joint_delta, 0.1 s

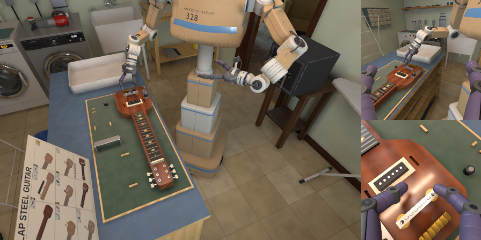R joints -14 24 10 112 -40 -51 136, 387 -368 117, 62 2 -78, 2 -100 -1, 37, tips 0 -27 146, 0 26 146. L joints 60 39 -59 70 -73 59 107, 381 128 372, -25 -97 -7, -97 25 0, 126, tips 0 75 146, 0 -74 147. Torso joints 712. Base. Camera 1205 325 888, -65 -27 -71, -38 93 -1

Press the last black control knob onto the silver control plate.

R509473479487637454448500i500500500 B500500500
